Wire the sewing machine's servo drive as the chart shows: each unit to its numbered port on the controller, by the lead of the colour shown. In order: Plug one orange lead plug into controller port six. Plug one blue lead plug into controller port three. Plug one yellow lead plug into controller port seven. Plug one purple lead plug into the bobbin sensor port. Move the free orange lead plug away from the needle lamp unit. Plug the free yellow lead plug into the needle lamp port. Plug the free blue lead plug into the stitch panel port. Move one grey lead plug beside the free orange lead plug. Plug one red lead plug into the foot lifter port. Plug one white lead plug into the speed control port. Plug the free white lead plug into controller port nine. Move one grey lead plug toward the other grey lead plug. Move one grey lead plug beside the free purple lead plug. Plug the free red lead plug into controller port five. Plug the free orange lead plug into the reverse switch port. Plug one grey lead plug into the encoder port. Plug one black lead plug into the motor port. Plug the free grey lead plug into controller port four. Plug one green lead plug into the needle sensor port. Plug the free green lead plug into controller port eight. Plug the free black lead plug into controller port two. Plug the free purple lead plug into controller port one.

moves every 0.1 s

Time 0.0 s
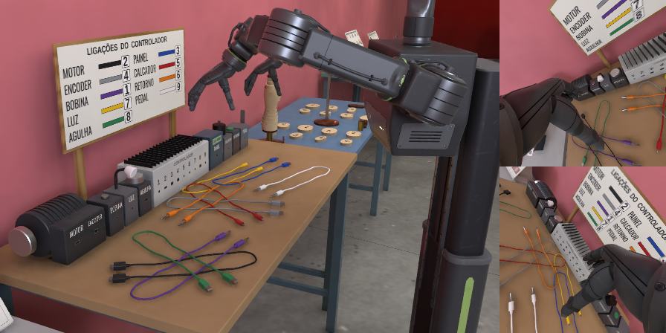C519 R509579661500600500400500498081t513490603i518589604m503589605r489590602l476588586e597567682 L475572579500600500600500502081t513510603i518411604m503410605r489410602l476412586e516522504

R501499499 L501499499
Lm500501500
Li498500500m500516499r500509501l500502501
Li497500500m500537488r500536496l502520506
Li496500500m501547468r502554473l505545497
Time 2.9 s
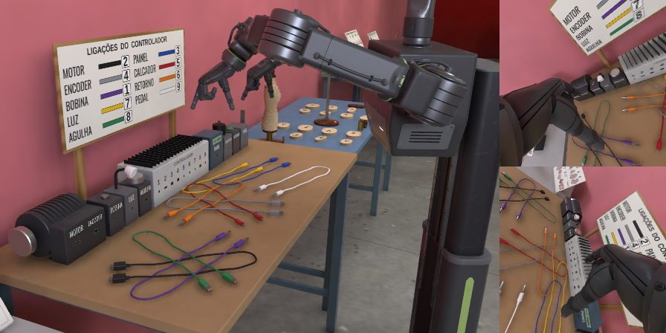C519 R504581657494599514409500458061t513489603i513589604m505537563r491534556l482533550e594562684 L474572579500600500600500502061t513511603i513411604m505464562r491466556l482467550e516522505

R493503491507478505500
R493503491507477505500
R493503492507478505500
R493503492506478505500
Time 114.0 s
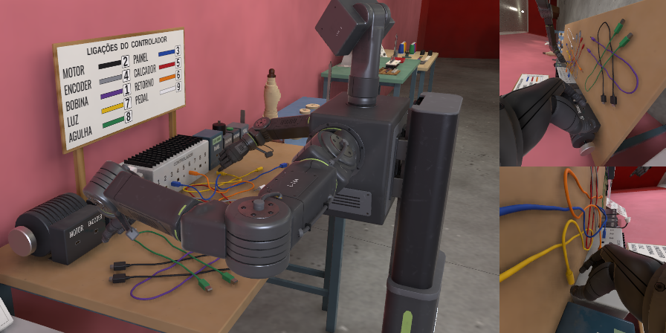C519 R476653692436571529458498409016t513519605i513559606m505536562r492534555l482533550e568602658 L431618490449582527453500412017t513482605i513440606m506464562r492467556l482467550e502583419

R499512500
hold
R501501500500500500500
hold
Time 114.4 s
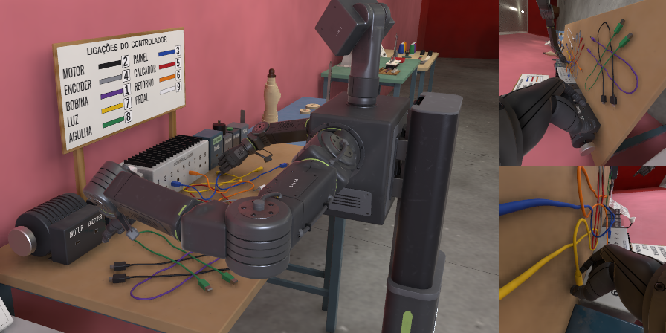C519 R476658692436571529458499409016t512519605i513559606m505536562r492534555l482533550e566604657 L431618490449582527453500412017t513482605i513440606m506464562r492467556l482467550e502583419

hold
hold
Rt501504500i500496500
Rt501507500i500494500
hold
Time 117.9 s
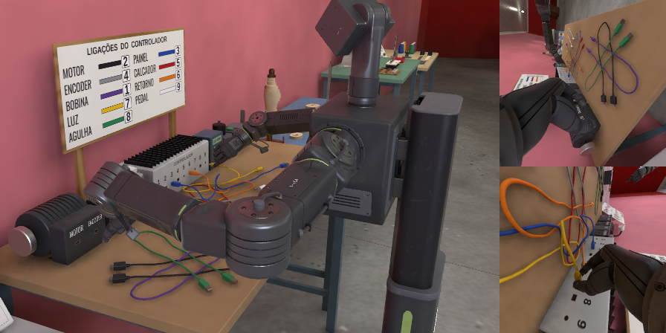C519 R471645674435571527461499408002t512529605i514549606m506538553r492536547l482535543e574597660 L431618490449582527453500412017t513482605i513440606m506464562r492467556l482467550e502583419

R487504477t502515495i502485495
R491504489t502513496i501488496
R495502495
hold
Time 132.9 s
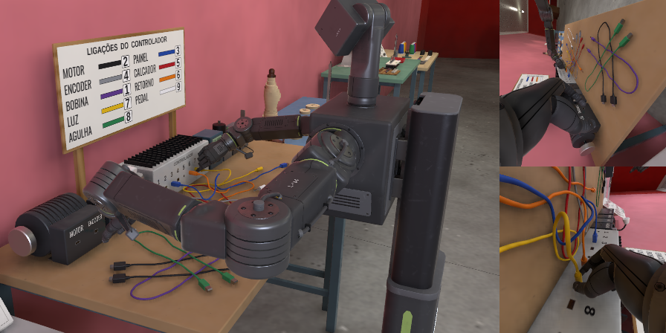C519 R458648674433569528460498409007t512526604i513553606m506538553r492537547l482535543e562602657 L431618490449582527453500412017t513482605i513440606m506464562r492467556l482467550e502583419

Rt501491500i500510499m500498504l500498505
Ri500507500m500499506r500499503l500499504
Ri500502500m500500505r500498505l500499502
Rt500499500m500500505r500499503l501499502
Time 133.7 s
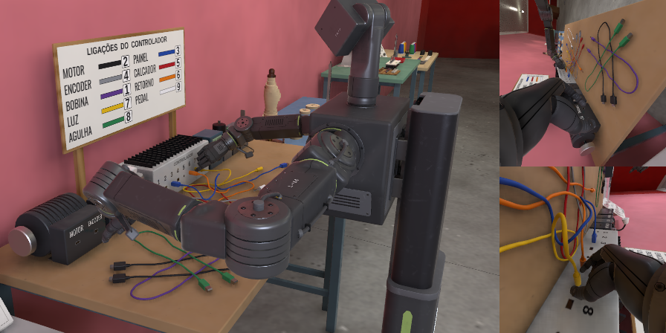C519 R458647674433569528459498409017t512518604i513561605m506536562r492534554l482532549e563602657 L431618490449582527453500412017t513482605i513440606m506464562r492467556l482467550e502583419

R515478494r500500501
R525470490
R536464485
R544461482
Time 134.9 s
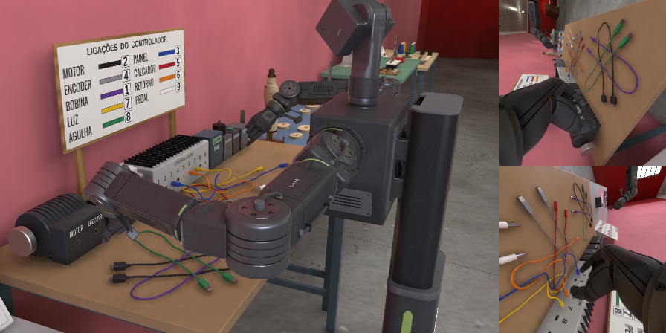C519 R502619660444580520467500406017t512518604i513560605m506536562r492534555l482532550e602577658 L431618490449582527453500412017t513482605i513440606m506464562r492467556l482467550e502583419

R518493495
R508497498
hold
R501499500499500499500
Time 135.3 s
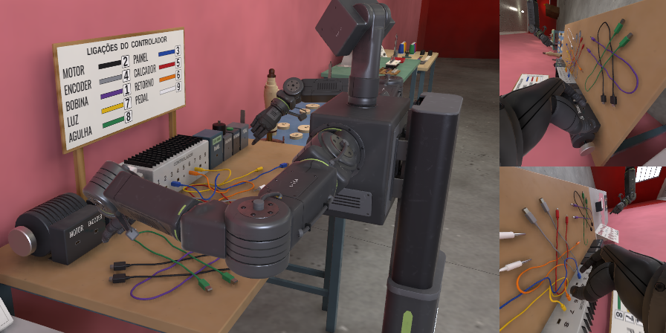C519 R505618660445582518469500405017t512518604i513560605m506536562r492534555l482532550e605575656 L431618490449582527453500412017t513482605i513440606m506464562r492467556l482467550e502583419

hold
hold
hold
B500501499
B497505491
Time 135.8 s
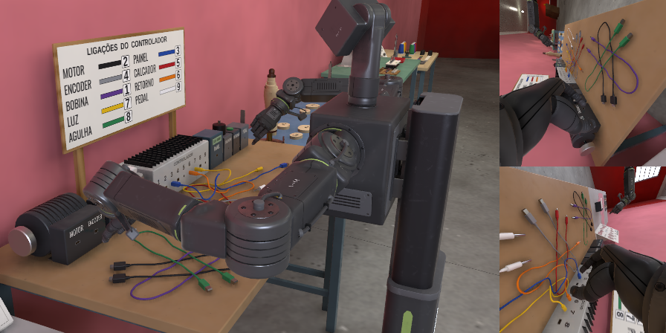C519 R505618660446582518468500405017t512518604i513560605m506536562r492534555l482532550e605576656 L431618490449582527453500412017t513482605i513440606m506464562r492467556l482467550e502583419

B492513475
B486523457
B482531444
B480536436
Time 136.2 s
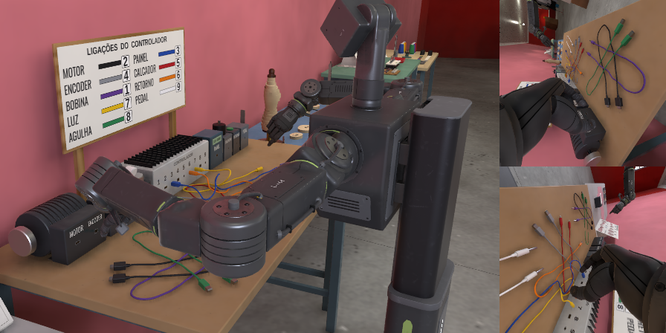C519 R521618657448582524458500409017t512518604i513560605m506536562r492534555l482532550e620575642 L429618497453582532443500418017t513482605i513440606m506464562r492467556l482467550e491583417

B479537434
B480535437
R500501501 B484530446
B488522460
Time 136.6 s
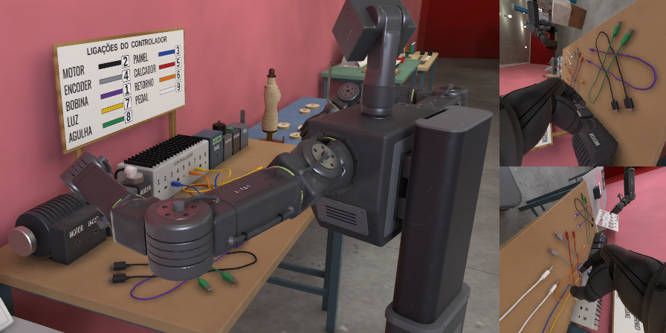C519 R546617646453582533442500418017t512518604i513560605m506536562r492534555l482532550e640576615 L426618505459582541429500430017t513482605i513440606m506464562r492467556l482467550e473582417

B493512478
hold
hold
hold
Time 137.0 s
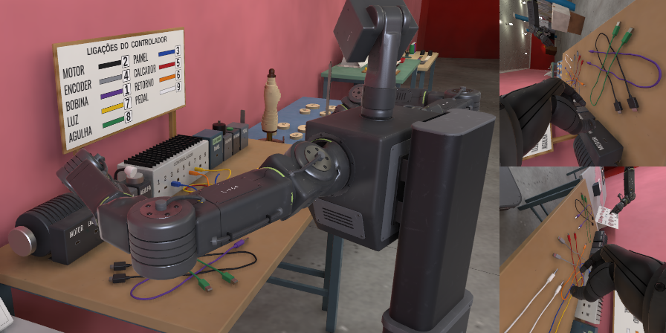C519 R551618644455582535439500421017t512518604i513560605m506536562r492534555l482532550e644576608 L425618508461582542426500432017t513482605i513440606m506464562r492467556l482467550e469582417

hold
hold
hold
hold
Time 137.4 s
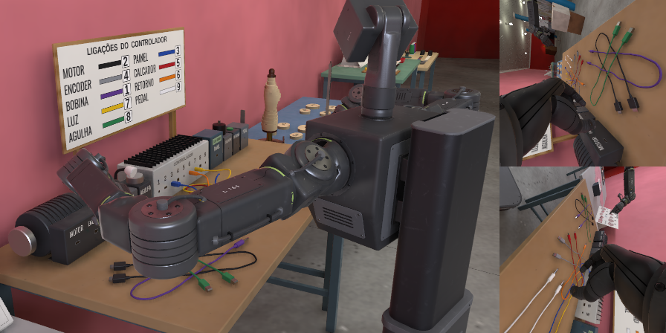C519 R551618644455582535439500421017t512518604i513560605m506536562r492534555l482532550e644576608 L425618508461582542426500432017t513482605i513440606m506464562r492467556l482467550e469583417

hold
L505501504500503500500
L510503509501508501500
L518506517502514501500
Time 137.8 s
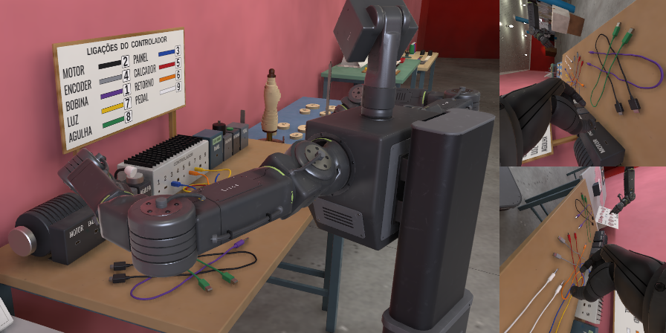C519 R551618644455582535439500421017t512518604i513560605m506536562r492534555l482532550e644576608 L427619509462582543424500435017t513482605i513440606m506464562r492467556l482467550e468582418

L523508523502519501500
L527510528502521501500
Re500500501 L528510530503523501500e480486523
L529511530503523501500e479489525
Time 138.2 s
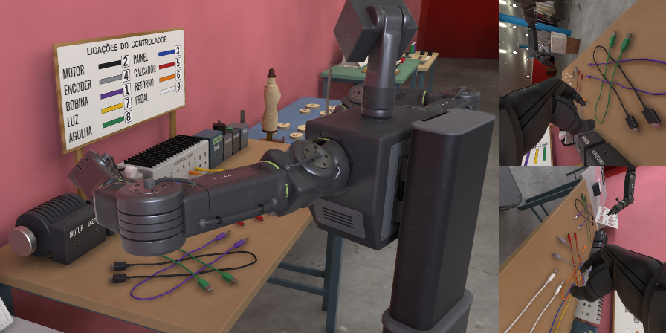C519 R551618644455582535439500421017t512518604i513560605m506536562r492534555l482532550e644576608 L435622518472580553412500453017t513482605i513440606m506464562r492467556l482467550e463577424

L529511530503524501500
L529511530503524500500
L529511531504524500500
L529510531504523500500
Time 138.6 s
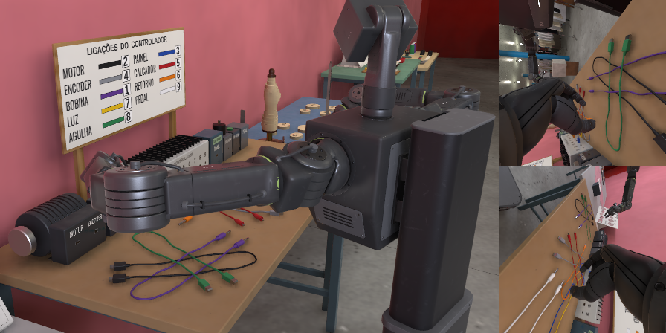C519 R551618644455582535439500421017t512518604i513560605m506536562r492534555l482532550e644575608 L444626529487578561402500479017t513482605i513440606m506464562r492467556l482467550e456574434

L529511531504523500500
L529510531503523500500
L529511531503524499500
L528510531503524499500
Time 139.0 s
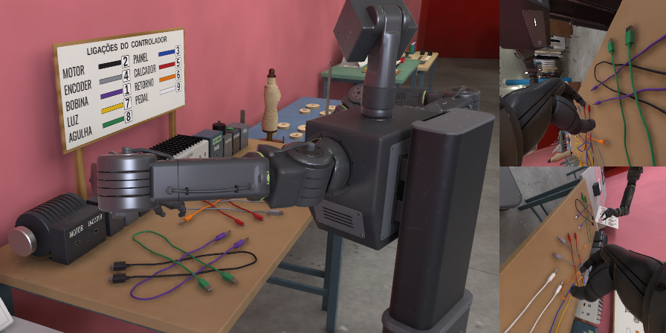C519 R551618644455582535439500421017t512518604i513560605m506536562r492534555l482532550e644575608 L454629540504576565400501505017t513482605i513440606m506464562r492467556l482467550e450573447

L528510531503524499500
L528511531503523499500e490503552
L529511532503523499500e493503553
L529513532503522499500e496503556
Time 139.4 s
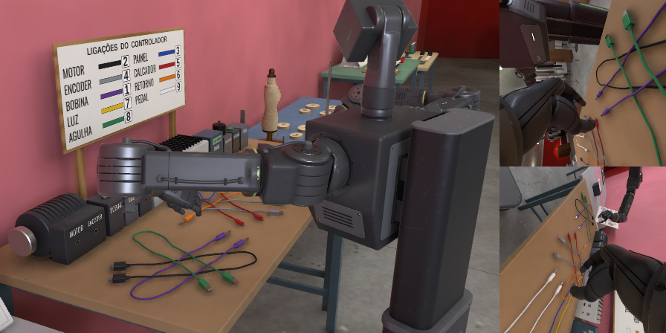C519 R551618644455582535439500421017t512518604i513560605m506536562r492534555l482532550e644575608 L464633550523574564405502532017t513482605i513440606m506464562r492467556l482467550e446574464

L530515532503522499500e499508558
L531523533502519499500e502514558
L531529534502516499500e506519558
L526529528502512499500
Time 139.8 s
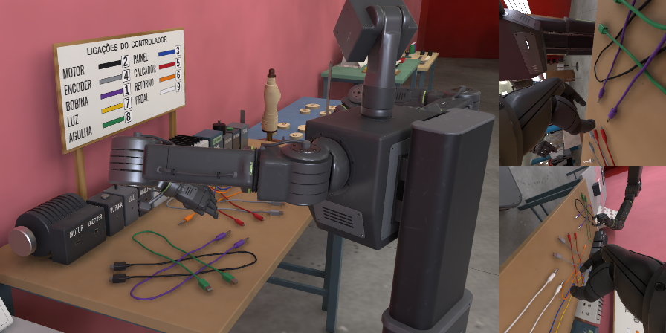C519 R551618644455582535439500421017t512518604i513560605m506536562r492534555l482532550e644575608 L473638560537572559414502551017t513482605i513440606m506464562r492467556l482467550e446578483

L520524520501508500500
L512515512501504500500
L507508506501502500500
L503504502
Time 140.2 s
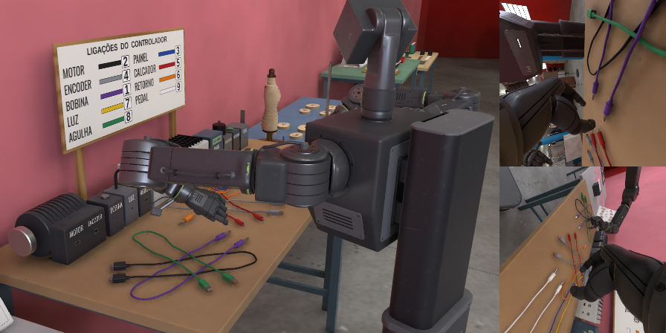C519 R551618644455582535439500421017t512518604i513560605m506536562r492534555l482532550e644576608 L480646568543571556420502559017t513482605i513440606m506464562r492467556l482467550e448582492

hold
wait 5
L500500498
hold
hold
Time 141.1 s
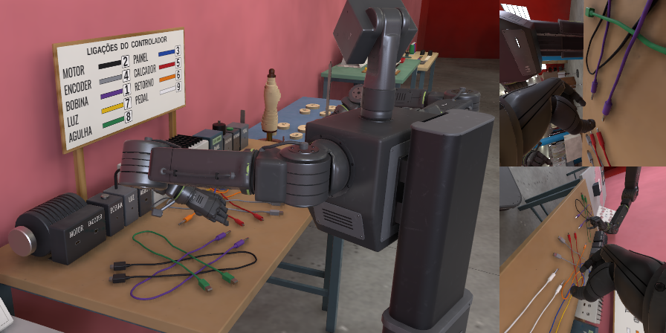C519 R551618644455582535439500421017t512518604i513560605m506536562r492534555l482532550e644576608 L480647568543571556420502560017t513482605i513440606m506464562r492467556l482467550e448583493

L500511497500499500500
L501521496500497500500
L502529498
L503529500
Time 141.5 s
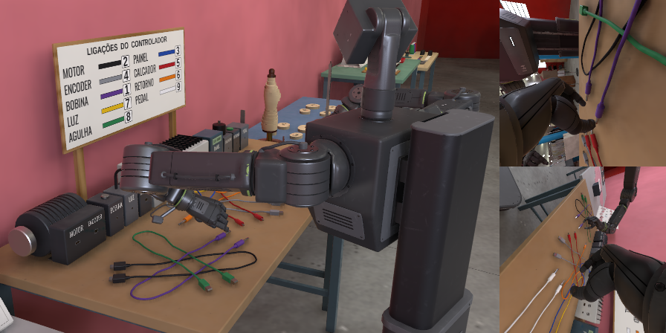C519 R551618644455582535439500421017t512518604i513560605m506536562r492534555l482532550e644576608 L480652567542571557418502558017t513482605i513440606m506464562r492467556l482467550e448586493

L502521501
L501512501
L501505499
hold
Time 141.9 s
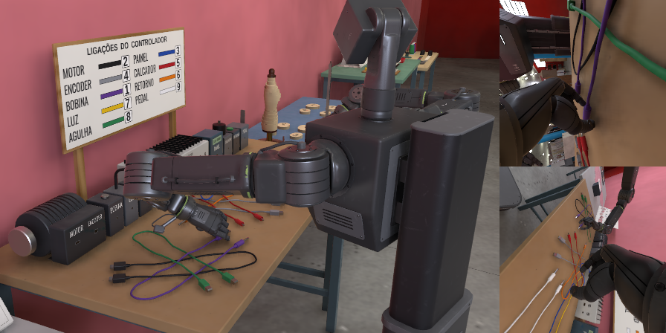C519 R551618644454582535439500421017t512518604i513560605m506536562r492534555l482532550e644576608 L480658568542571557418502558017t512482604i513440606m506464562r492467556l482467550e449589494

hold
hold
Lt501497500i500505500
Lt501495500i500507500
hold
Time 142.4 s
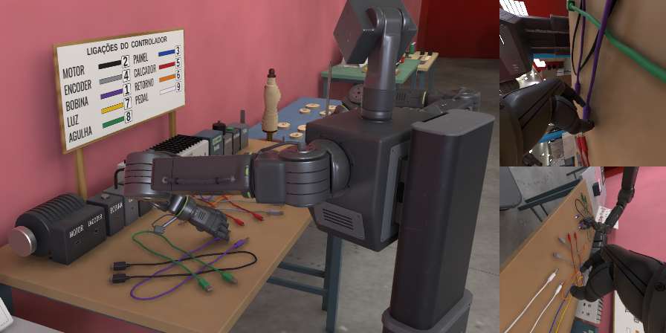C519 R551618644454582535439500421017t512518604i513560605m506536562r492534555l482532550e644576608 L481658568542571557418502557014t511480605i512443606m506464562r492467556l482467550e449589494

Lt502494500i501508499
Lt501495500i501509499
Lt501495500
Lt501495500i501507500
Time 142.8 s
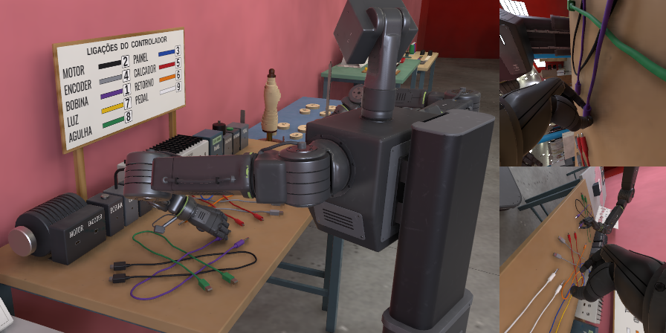C519 R551618644454582535439500421017t512518604i513560605m506536562r492534555l482532550e644576608 L481658568542571557418502558006t512474605i513448606m506464562r492467556l482467550e449589494

Lt501495500i501508500
Lt501495500i501509499
Lt501497499i501508498
L500501500t501491497i502513495m500500499r500499498l500500499
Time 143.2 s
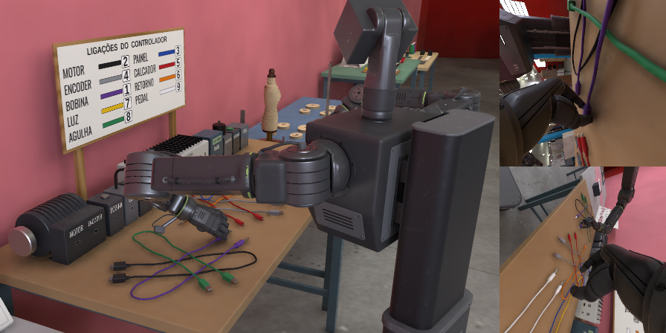C519 R551618644454582535439500421017t512518604i513560605m506536562r492534555l482532550e644576608 L481658568542571557418502558003t512473605i513450607m506464562r492467556l482467550e449589494

Lt502486495i503518493m500500497r500500497l500500498
Lt502484494i503519492
Lt502484494i503519492m500500497r500500498l500500498
Lm500500497r500500498l501500498
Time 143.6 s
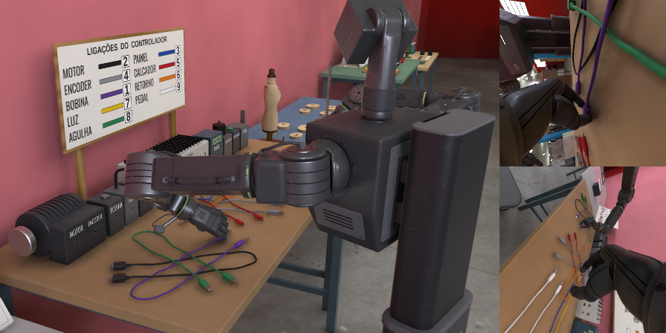C519 R551618644454582535439500421017t512518604i513560605m506536562r492534555l482532550e644576608 L481657568542570557418502558001t512471604i516450607m506464559r492466553l482467548e449589494

Lt502485495r500500498
Lm500500497r500500498l500500498
hold
Li494514494m500500497r500500498l500500498
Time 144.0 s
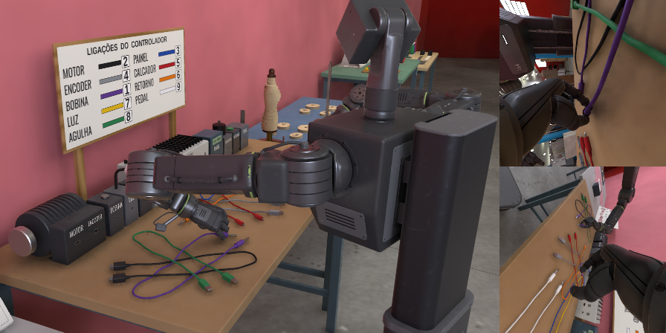C519 R551618644454582535439500421017t512518604i513560605m506536562r492534555l482532550e644576608 L482656568542570557418503558000t506470603i522457605m506464555r492467551l482466546e449589494

hold
Li494510496m500499498r500500498l500499498
Lr500499498
Lm500499499
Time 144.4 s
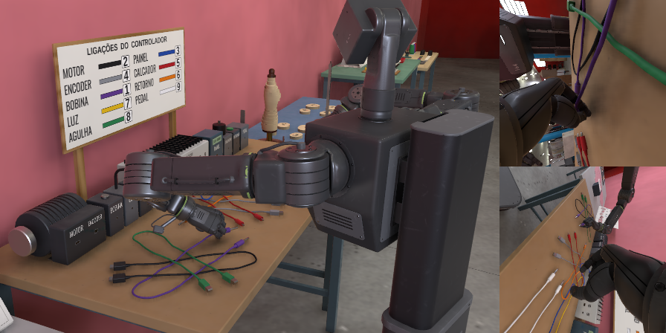C519 R550618644455582535439500421017t512518604i513560605m506536562r492534555l482532550e644576608 L480658568542571557418502557000t507462601i516466601m506463553r492466548l482466544e449589494

L502498499i500503498l500499499
L501495499r500499499
L501488499i501503499
L500480499t506499500i500499501
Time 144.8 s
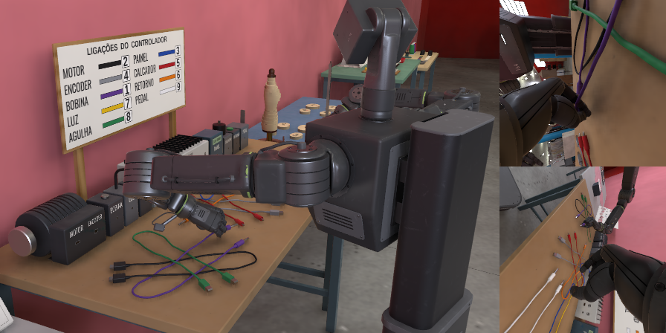C519 R551618644455582535439500421017t512518604i513560605m506536562r492534555l482532550e644576608 L481656568542571557418502557000t508461601i516465602m506462553r492465547l482465543e449589494

L500470498t506502502i499497502r499499500
L500460498m500500501l500500501
L501458498t505501501r500499501e497475494
L501463499t506499500i500499500m500500502r500500501l501501501
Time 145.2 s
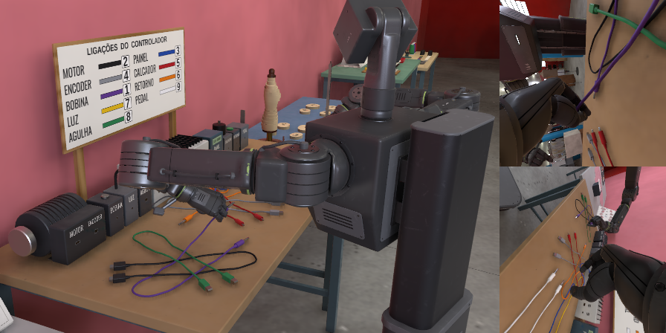C519 R551618644454582535439500421017t512518604i513560605m506536562r492534555l482532550e644576608 L481644568541571557418502557000t507463602i515464603m506462554r491464548l481465544e448582491

L500475499
hold
hold
hold
hold
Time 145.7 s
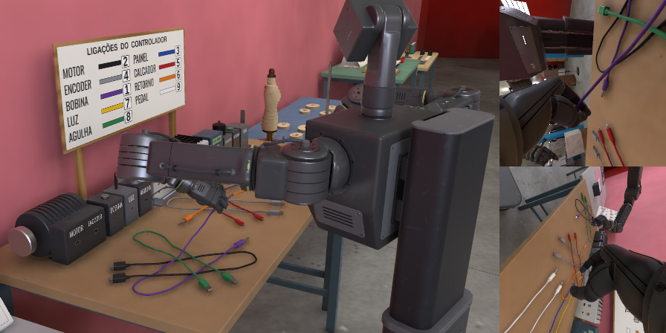C519 R551618644454582535439500421017t512518604i513560605m506536562r492534555l482532550e644575608 L481639568542571557418502557000t508463602i516464602m506462555r491465548l482466544e447578490

L498503499
L495508500
L491515501
L489520502
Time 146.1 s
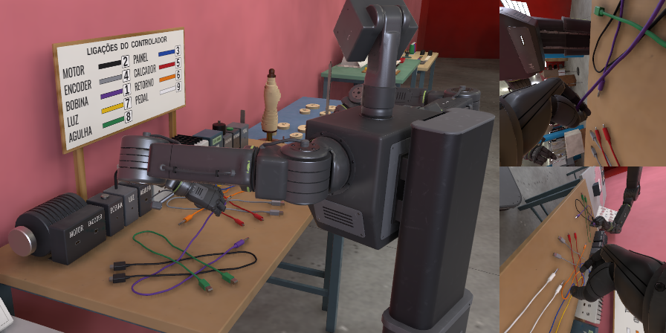C519 R551618644455582535439500421017t512518604i513560605m506536562r492534555l482532550e644575608 L479642569542571557418502558000t508463602i516464602m506462555r491465548l482466544e448580491

L490522501
L494522500
L497521500
L499521499
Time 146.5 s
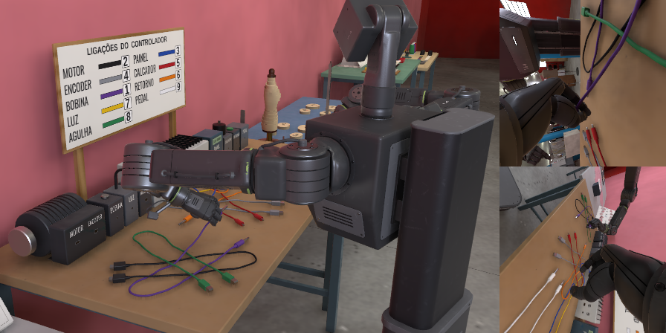C519 R551618644455582535439500421017t512518604i513560605m506536562r492534555l482532550e644575608 L477650569542571557418502558000t508463602i516464602m506462555r491465548l482466544e449585494

L500520499
L500519498
L500516498
L500513498
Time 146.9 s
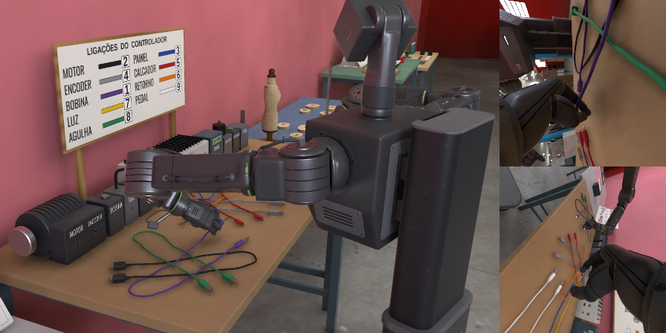C519 R551618644455582535439500421017t512518604i513560605m506536562r492534555l482532550e644575608 L477656569542571557418502558000t508463602i516464602m506462555r491465548l482466544e449588495

L500507499t506498500i500501500
L500499499t506497500i500502500m500500499
Lr500499499l500499499
Li500502499m500500498
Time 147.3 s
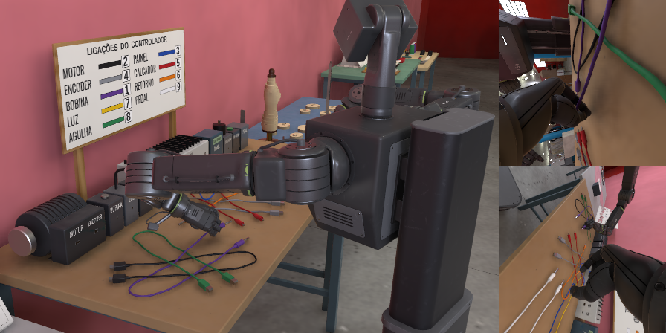C519 R551618644454582535439500421017t512518604i513560605m506536562r492534555l482532550e644575608 L476656569542571557418502557000t507462602i515464603m506462554r491464548l482465543e450589495

Lt506496499i500503498
Lr500500499
Lt506495499i500504499
Lt507494498i501505498
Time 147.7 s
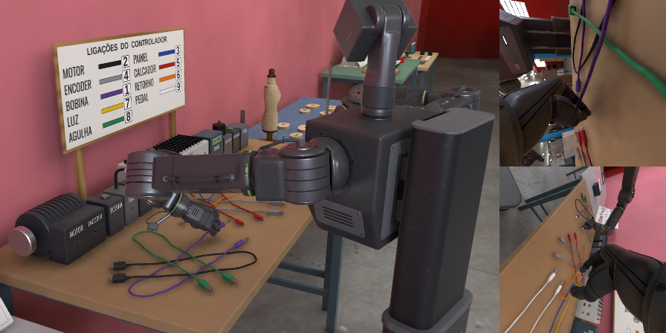C519 R551618644455582535439500421017t512518604i513560605m506536562r492534555l482532550e644575608 L476656569542571557418502557000t507462602i515464603m506462553r492464547l482465543e450589495

Lt506492497i501507497
Lt507491497i502508496
hold
L501501498t506490497i501509495
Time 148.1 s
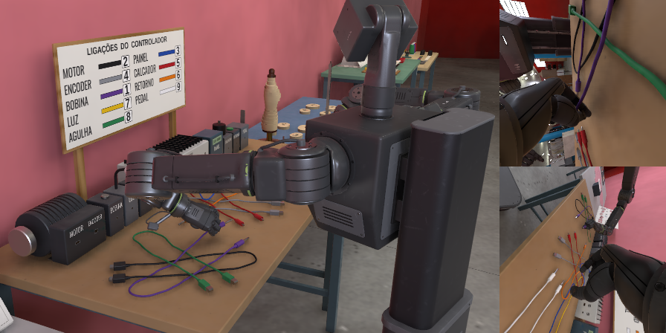C519 R551618644454582535439500421017t512518604i513560605m506536562r492534555l482532550e644575608 L476656569542571557418502557000t507461602i516466602m506462553r492464547l482465543e450589495

L501502498i502508496
L501503498
L500502499t507490497i502508496
L500501499i502509495
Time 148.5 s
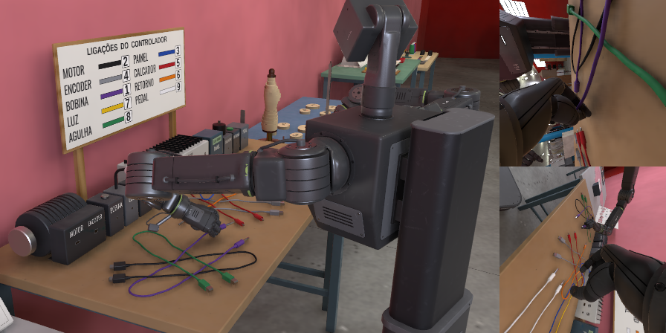C519 R551618644455582535439500421017t512518604i513560605m506536562r492534555l482532550e644575608 L477657569542571557418502557000t507460602i515466602m506462553r492464547l482465543e450590495

Lt507491497i502508496
Lt507495499i501504498
Lt506498500i500501499
Lm500500501r500500501
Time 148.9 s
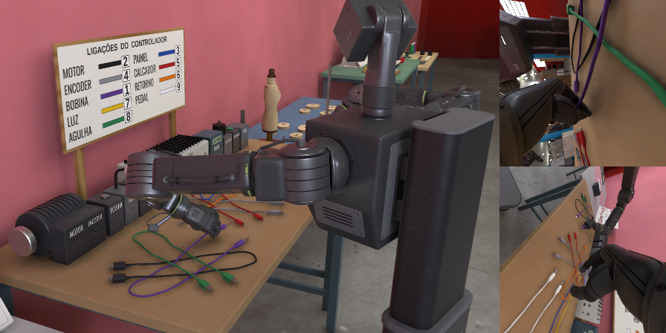C519 R551618644455582535439500421017t512518604i513560605m506536562r492534555l482532550e644575608 L477657569542571557418502557000t507461602i516465602m506462553r492464547l482465543e450590495

Lt506495499i500504498l500501501
Lt507494498i501505498
Lt507492498i501506497r500500499l500501500
Lt507491497i501508496m500500499l500500499
